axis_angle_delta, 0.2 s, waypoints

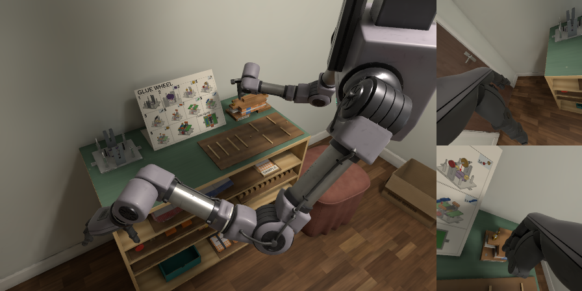R 443 -522 152, 0 -1 -100, 40 -92 1, 0, tips 21 44 80, 20 46 124, 5 43 75, -11 40 66, -27 38 60. L 593 425 257, 0 0 -100, -100 0 0, 96, tips 15 12 123, 26 -105 124, 5 -106 125, -16 -106 122, -40 -102 103. Base. Camera 215 777 954, 20 -73 -65, -96 -26 1

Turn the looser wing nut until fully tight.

right position: -3.6 3.5 1.9; rotation: 0.03 0.00 1.00 8.2; thumb: 0.0 0.0 0.1; index: 0.0 0.0 0.0; middle: 0.0 0.0 0.0; ring: 0.0 0.0 0.0; little: 0.0 0.0 0.1
left position: 0.0 0.0 0.0; rotation: 0.92 -0.32 0.22 0.1
base: 0.0 0.0 0.0
